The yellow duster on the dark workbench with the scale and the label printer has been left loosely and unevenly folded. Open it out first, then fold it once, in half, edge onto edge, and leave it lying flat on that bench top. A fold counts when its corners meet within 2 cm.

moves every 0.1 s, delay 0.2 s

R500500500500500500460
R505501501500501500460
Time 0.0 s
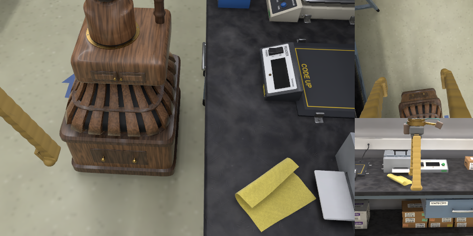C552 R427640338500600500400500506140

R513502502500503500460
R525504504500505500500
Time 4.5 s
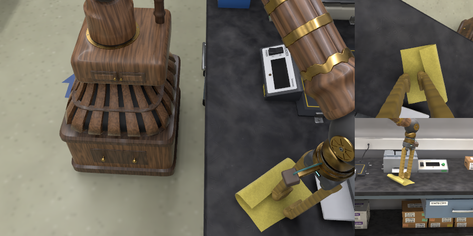C552 R565686336492599514451484586019

hold
R498503503501500500525
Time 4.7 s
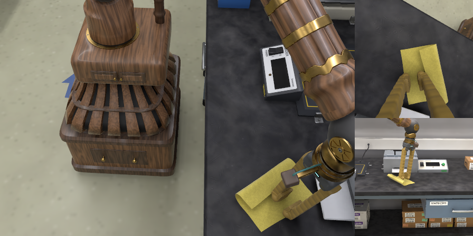C552 R565686336492599514451484586019

R496504506501500500537
R496504507499500500500
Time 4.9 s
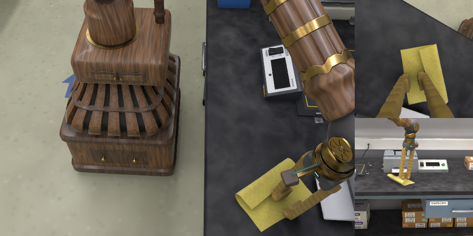C552 R565686336492599514451484586019

R496504507498500499540
R496504507498500499540
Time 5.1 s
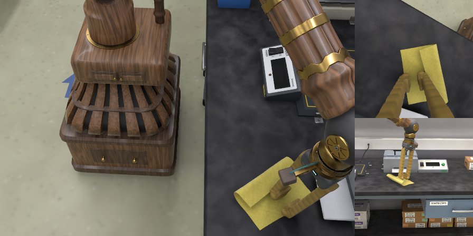C552 R564686337493599514451485586019

R495504507498500499540
R496505507498500499540
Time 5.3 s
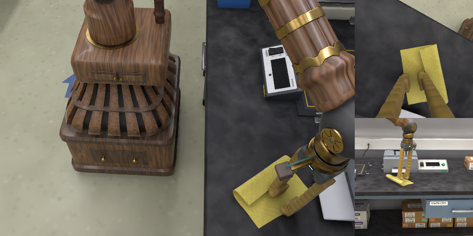C552 R563686338493599512451486586021

R496505507499500499540
R496505507500500500540
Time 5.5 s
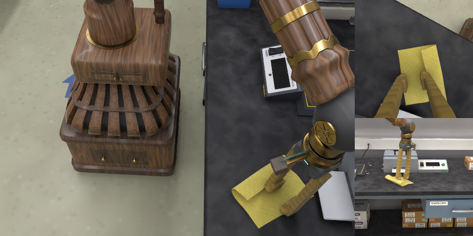C552 R562686340495599509451489587038

R496506507500500500540
R496506507500500500540
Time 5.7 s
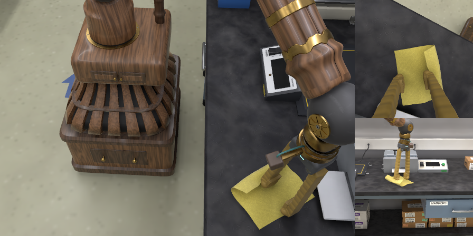C552 R561686341496600508451491587056

R496506507500500500540
R497506506500500500536
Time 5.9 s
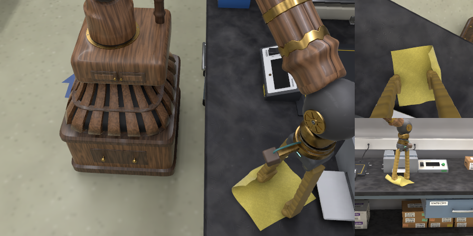C552 R561687342496600507451492587070

R496506507501500501535
R496506507501500501500
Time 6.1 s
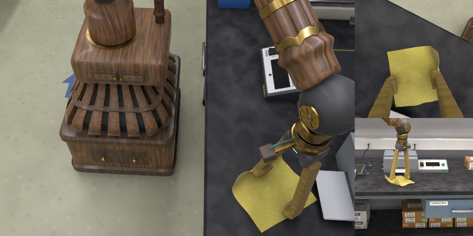C552 R560687343497600506451494587088

R496506507501500500500
R497507506499500499500
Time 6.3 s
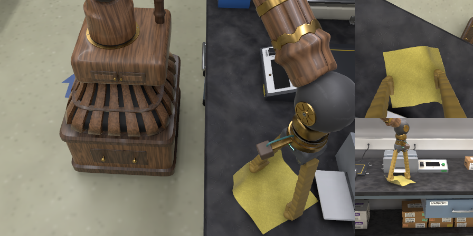C552 R560687344497600505451494587107

R498507505497500499500
R498506504499500499500
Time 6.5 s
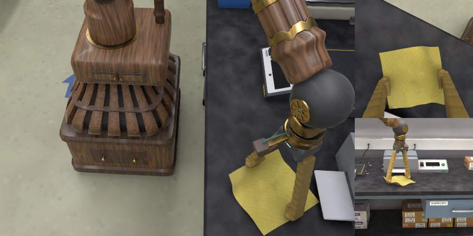C552 R559688346498600503451496587124

R499505502501500500497
R499504501501500501496
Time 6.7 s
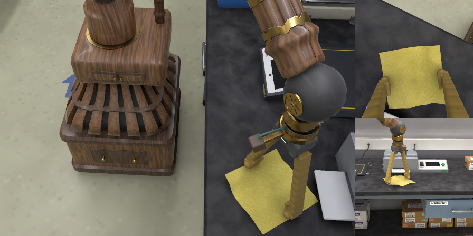C552 R558689347500600500451500587124

R499504501501500501509
hold
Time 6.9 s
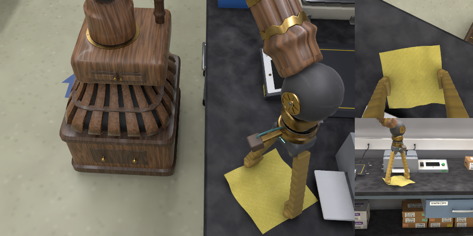C552 R558689347500600500451500587124

R500505501501500501490
R500505501501500501505
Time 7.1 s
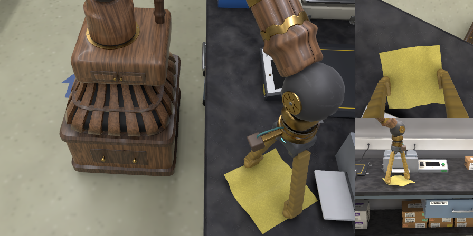C552 R558689347500600500451500587121

R500505501501500501490
R500505501501500500490
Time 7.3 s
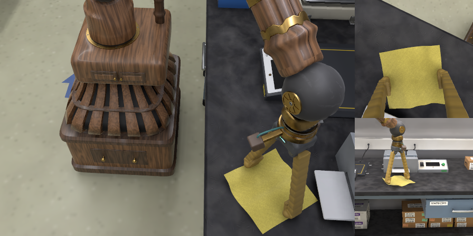C552 R558689347500600500451500587123

R500505501502500500490
hold
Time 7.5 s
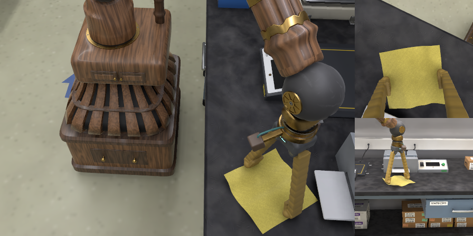C552 R558689347500600500451500587123

R499504500501500501497
hold
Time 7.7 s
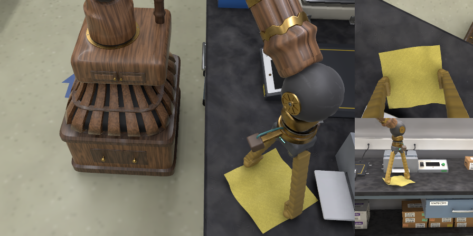C552 R558689347500600500451500587125

hold
hold
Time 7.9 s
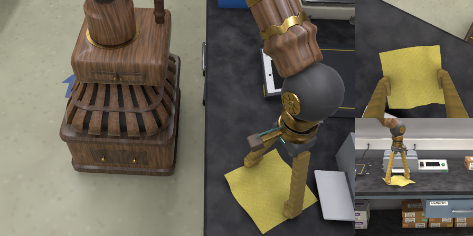C552 R558689347500600500451500587123

R496505502
R492505504
R489505505
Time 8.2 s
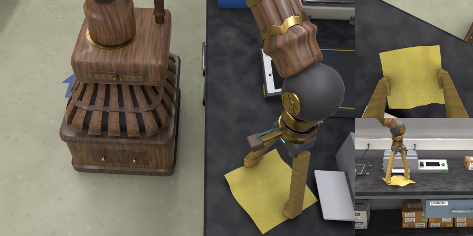C552 R558689347500600500451500587123

R488505505
R489505505
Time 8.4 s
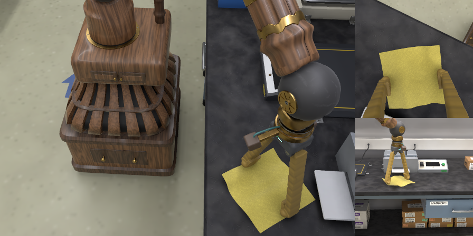C552 R556689347500600500451500587123

R490504505502500501503
R493503504504500502500
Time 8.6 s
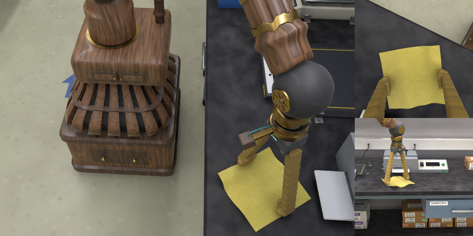C552 R555689348500600500451500587123

R497501503506500504506
R498500503508500505500
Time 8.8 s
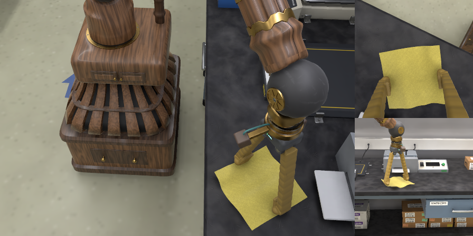C552 R552689349500600501451499587123

R499500503508500505509
R499500502508500505500
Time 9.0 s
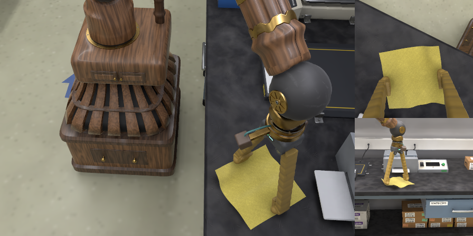C552 R552688349498600504451496587126

R499499503508500505504
R499500503508500504500
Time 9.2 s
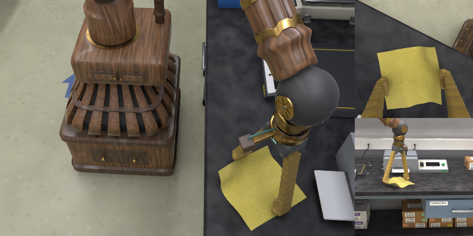C552 R552687350496600507451492587132

R499500503507500504500
R499501503506500503500
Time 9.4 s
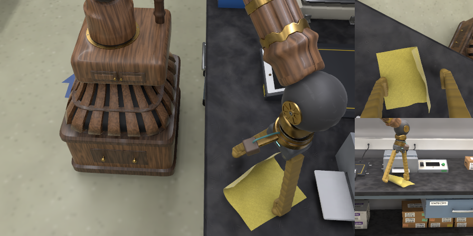C552 R551686350493599512451486586137

hold
hold
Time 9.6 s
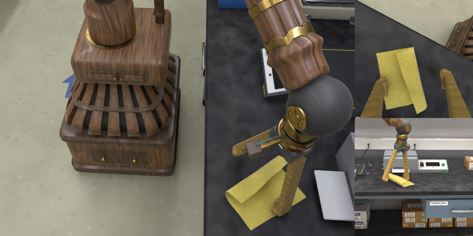C552 R551686350492599515451483586137

R500499501501500501462
R499496500499500500500
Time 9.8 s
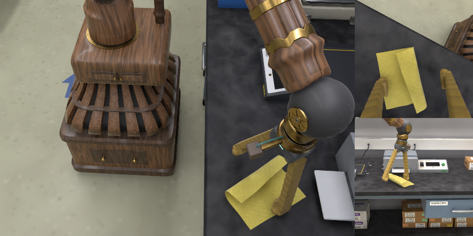C552 R551686350491598516451482585137

R496497493498500499500
R492499487497500498500
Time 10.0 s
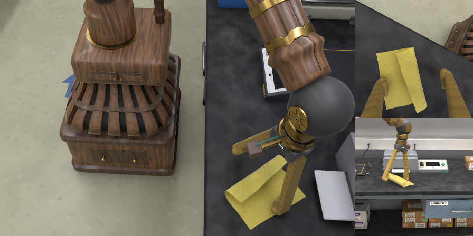C552 R551685350491598515451482586136

R490501484496500497500
R489501484495500497500
